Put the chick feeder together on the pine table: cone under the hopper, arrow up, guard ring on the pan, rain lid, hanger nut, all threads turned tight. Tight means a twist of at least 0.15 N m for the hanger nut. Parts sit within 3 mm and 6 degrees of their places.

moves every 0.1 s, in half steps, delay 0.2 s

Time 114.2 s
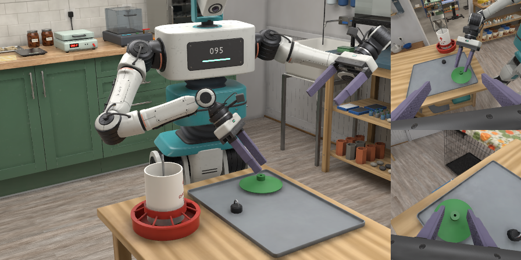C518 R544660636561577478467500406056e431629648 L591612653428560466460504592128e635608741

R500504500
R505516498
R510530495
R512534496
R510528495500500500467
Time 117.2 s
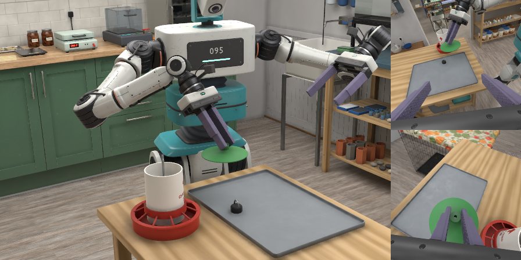C518 R513630608547576456431501427026e414612646 L591612653428560466460504592128e635608741

R420444437500528500500
R418448438500528500500
R416462437500530500500
R416480435498530499500
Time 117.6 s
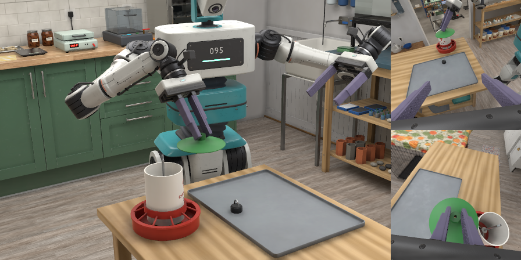C518 R496618594537577448418501443026e409605647 L591612653428560466460504592128e635608741

R426496443497524501500
R442506455499518502500
R460508469500512500500
R477506481500508500500
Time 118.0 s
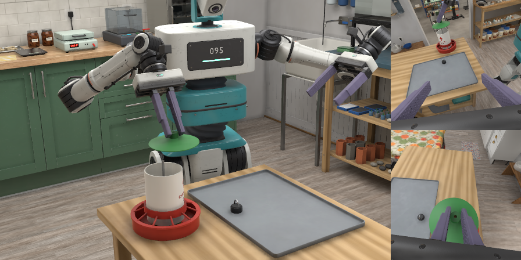C518 R481614582527577442409501459026e406603648 L591612653428560466460504592128e635608741

R488502492
hold
hold
hold
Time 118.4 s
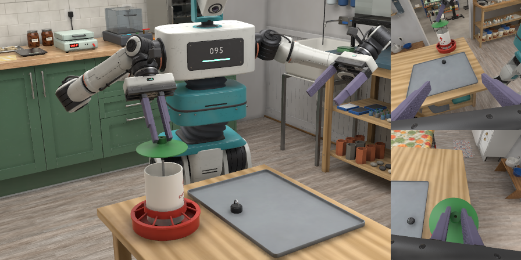C518 R475615577523577440406500465026e404603650 L591612653428560466460504592128e635608741

R502516501
R503530499
R501532498
R500526500
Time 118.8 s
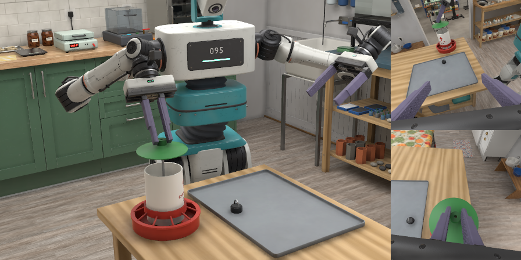C518 R475619577523577440406500465026e403604650 L591612653428560466460504592128e635608741

R499524502
R500526500
R500528500
R500528500
